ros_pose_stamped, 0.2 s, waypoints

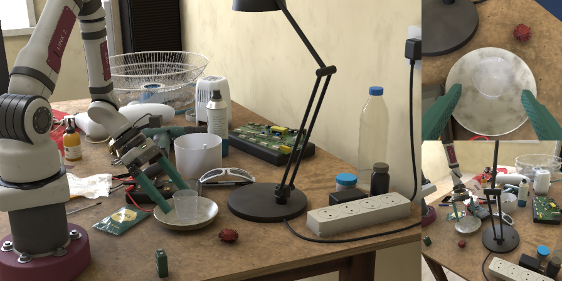R 279 84 48, 49 -42 -77, -66 -75 -1, 80. Camera 26 -1007 584, 28 90 -34, 95 -31 -4
pose: {position: {x: 0.2792, y: 0.0841, z: 0.0483}, orientation: {x: 0.879, y: -0.332, z: 0.321, w: 0.118}}
gripper: {position: 0.0800}

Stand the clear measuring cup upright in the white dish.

pose: {position: {x: 0.2650, y: 0.0971, z: 0.0833}, orientation: {x: 0.879, y: -0.332, z: 0.320, w: 0.119}}
